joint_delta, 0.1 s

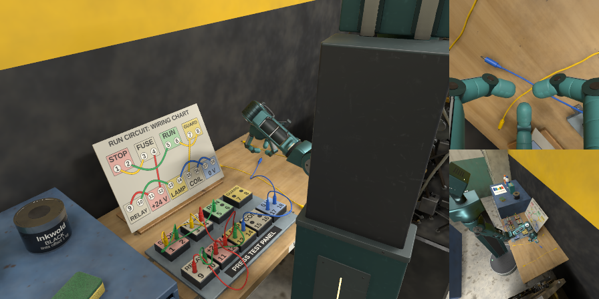R joints -79 21 96 -49 -92 -121, 277 420 104, 22 6 -97, -97 -12 -23, 23, tips 0 -20 136, 17 10 136, -17 10 136. Torso joints 715. Base. Camera -763 -89 757, 73 48 -48, 53 -85 -4

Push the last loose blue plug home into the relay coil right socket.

R493521352400641592499t500500500i500500499m500500500
